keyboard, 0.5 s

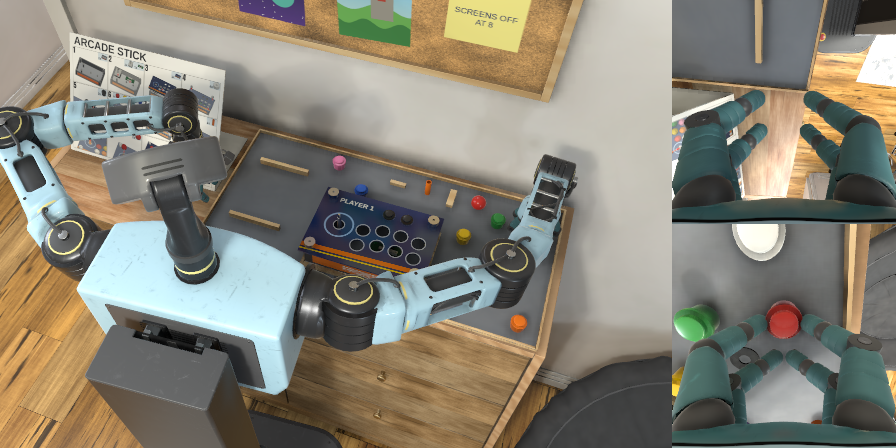R 421 1190 832, 0 100 0, 85 0 -53, 28, tips 19 -22 130, 19 22 131, -19 9 127, -19 -9 127. L -307 1066 889, 0 100 0, -26 0 -96, 34, tips 18 25 131, 19 -25 131, -19 -25 131, -19 25 131. Base. Camera 1227, -1 81 59, 100 1 0

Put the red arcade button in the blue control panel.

R> a11 r22 q2 x15
